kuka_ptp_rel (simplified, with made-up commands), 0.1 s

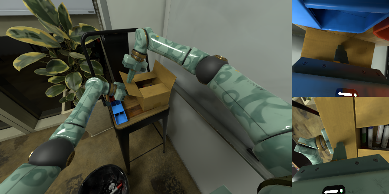R joints 107 22 -76 60 -109 104 3, 668 -99 915, -1 43 -90, 3 -90 -43, 0. L joints 74 -8 -28 46 97 -85 -41, 664 -118 817, 3 -86 -51, 100 3 0, 0. Torso joints 169. Base. Head -21 43. Camera 226 -29 1205, 68 -26 -68, -35 -94 0

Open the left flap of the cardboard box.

R: PTP_REL {A1 2.50, A2 -0.13, A3 -2.25, A4 -0.65, A5 -1.16, A6 2.51, A7 -1.23}
L: PTP_REL {A1 -0.06, A2 0.06, A3 0.00, A4 0.16, A5 0.02, A6 -0.04, A7 0.07}
